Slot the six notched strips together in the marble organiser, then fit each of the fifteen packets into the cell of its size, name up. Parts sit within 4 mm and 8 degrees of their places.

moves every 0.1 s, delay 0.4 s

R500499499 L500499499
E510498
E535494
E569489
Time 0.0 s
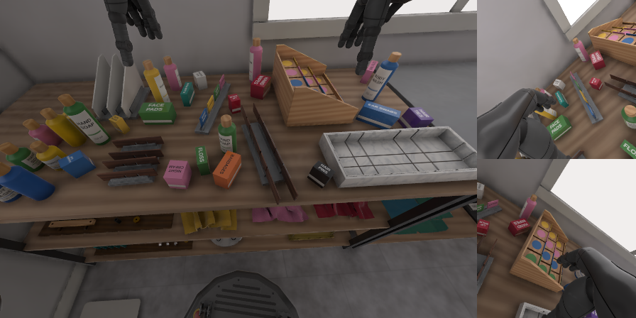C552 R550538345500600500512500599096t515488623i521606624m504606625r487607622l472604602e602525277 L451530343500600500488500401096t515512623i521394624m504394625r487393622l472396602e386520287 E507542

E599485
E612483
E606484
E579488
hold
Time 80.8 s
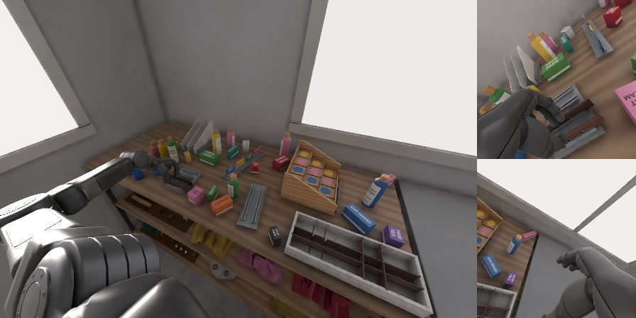C536 R622546308501600500567499574096t515488623i521606624m504606625r487607622l472604602e615532218 L417639405504600509459510409018t515470625i524437625m506437625r490460566l479461560e387579305 E542536

L501511499
L500507499
L500502499
hold
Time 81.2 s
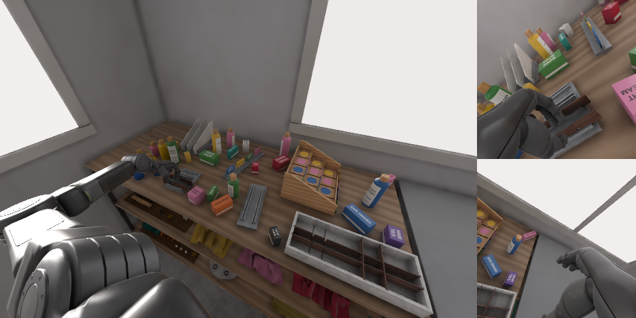C536 R622546308501600500567499574096t515488623i521606624m504606625r487607622l472604602e615532218 L417644405504600509459510409018t515470625i524437625m506437625r490460566l479461560e388580305 E542536

L501499499
hold
hold
Lt500494500i500504500m500505500
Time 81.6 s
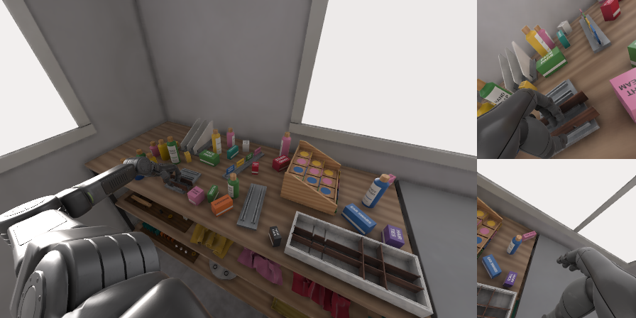C536 R622546308501600500567499574096t515488623i521606624m504606625r487607622l472604602e615532218 L417647405504600509459510409018t515470625i524437625m506437625r490460566l479461560e388581306 E542536

hold
Lt500494500i500504500m500505500
Lt500494500i500504500m500505500
Lt500495500i500504500m500505500
Lt500494500i500505500m500505500
L500493499t500499499i499505500m500501499e498493501
L500484499t500497499i499502500m500502499e497492499
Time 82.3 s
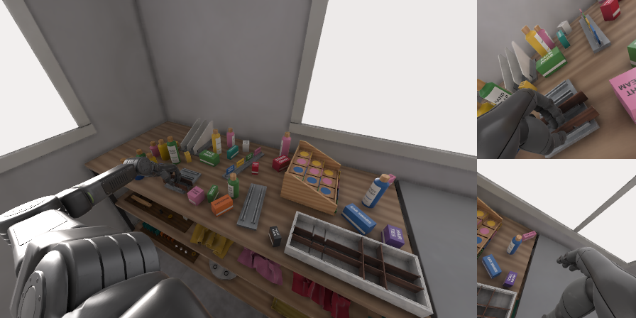C536 R622546308501600500567499574096t515488623i521606624m504606625r487607622l472604602e615532218 L417647405504600509459510409008t515464625i524441625m506442625r490460566l479461560e388581306 E542536

L503473497500502500500t501489496i499503498m499505497r500500499l500500499
L506465493500506499500t502480493i498506497m499509496r500500497l501500497
L514463484500510497500t503475490i498509496m499511495
L525465474501513493500t503477491i498510496r500500497l501499497
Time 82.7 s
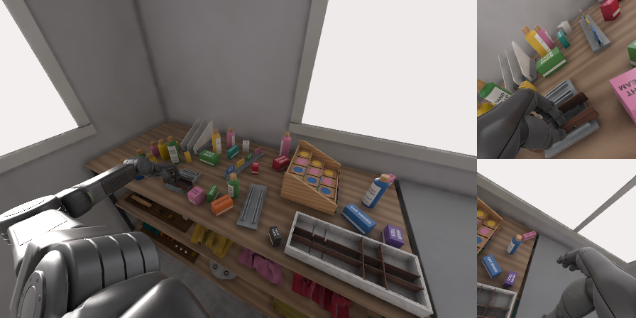C536 R622546308501600500567499574096t515488623i521606624m504606625r487607622l472604602e615532218 L417646405504600509459510409002t515461625i524445626m507445626r490460566l479461560e388581306 E542536

L536471466502514490500r500500497e494512476
L542478462503514487500m499512494r500500497l500500498e496516475
L546485462503514486500r500500497l500500498e499519476
L548489463504513485500e502522477
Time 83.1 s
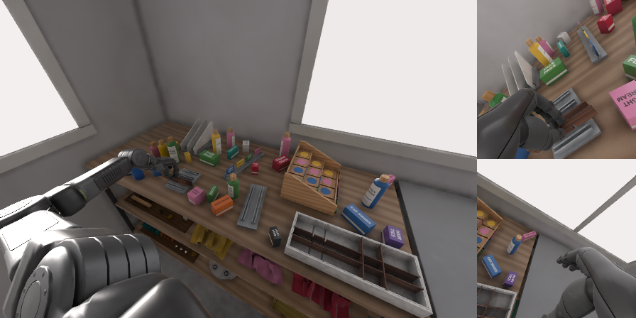C536 R622547308500600500567499574096t515488623i521606624m504606625r487607622l472604602e615532218 L419635402506599509453511412000t515459625i523445625m506445626r490460563l479461557e386580303 E542536

L551493464504513486500r500499497l500499498e504522480
L551495465505513488500e505520483
L552496467505513491500e506517489
L553497467506514493500r499499499l500499498e506514494
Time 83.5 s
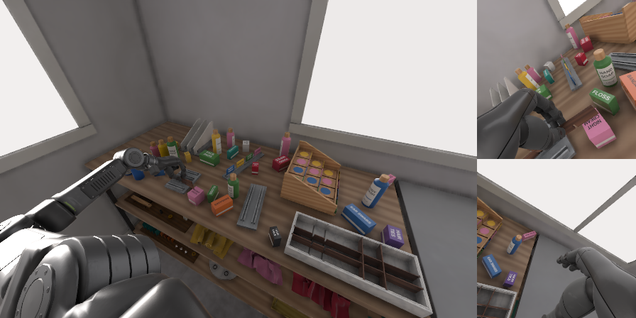C536 R622547308500600500567499574096t515488623i521606624m504606625r487607622l472604602e615532218 L435626389522597510441521423000t515459625i524445625m508446626r490460560l479460554e384585294 E542536

L554498469506515496500
L554499469505515499500
L556499471505516503500r500499499
L556500471505516505500
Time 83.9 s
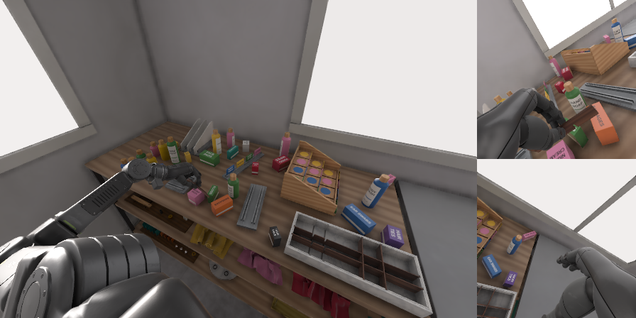C536 R622547308501600500567499574096t515488623i521606624m504606625r487607622l472604602e615532219 L454624376539592511433536435000t515459625i524445625m508446626r491459557l479459552e386592287 E542536

L558500473505517507500e505482541
L559501473504518508500e510473553
L554501476503517509500
L544501481502514508500
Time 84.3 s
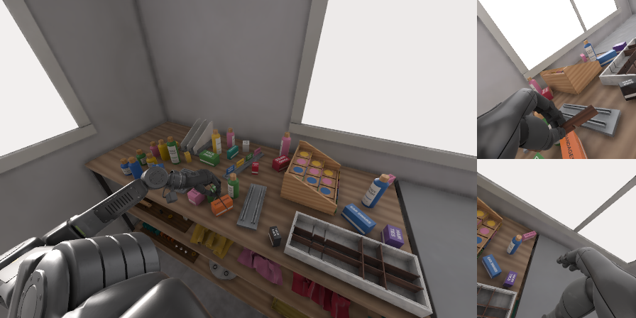C536 R622547308501600500567499574096t515488623i521606624m504606625r487607622l472604602e615532219 L475624364542590509422541453000t515459625i524445625m508446626r490458556l478458551e388594290 E542536

L535500485502511507500
L531500487501510506500e522494532
L532501487501510506500e529522522
L536502487501511506500e538546514
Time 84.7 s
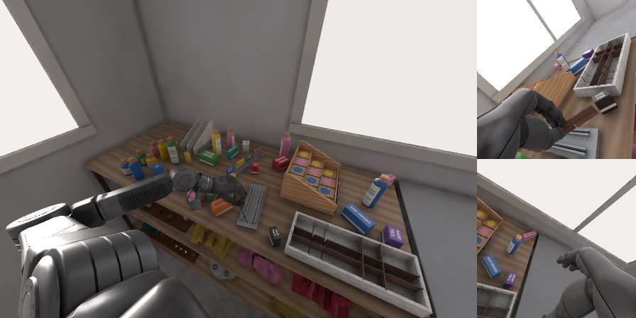C536 R622547308501600500567499574096t515488623i521606624m504606625r487607622l472604602e615532219 L496625354534594505410535474000t515459625i524445625m508446626r490458556l478458551e391586308 E542536

L539502486501512506500e545548513
L546501484501514507500e556543517
L553502482501516508500
L560503481501518508500
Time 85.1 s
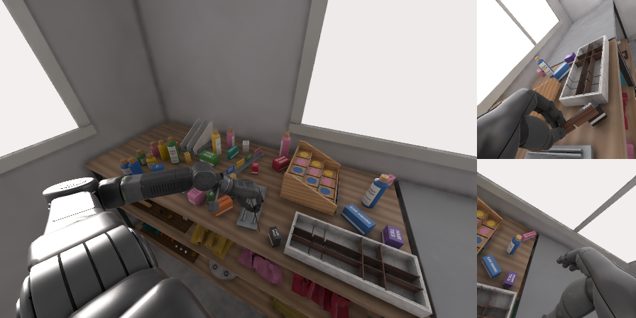C536 R622547308501600500567499574096t515488623i521606624m504606625r487607622l472604602e615532219 L509626349526597503404526488000t515459625i524445625m508446626r490458556l478458551e400583321 E542536

L561504482501519506500
L561505483501519504500
L559507485500518502500
L551509489500516501500
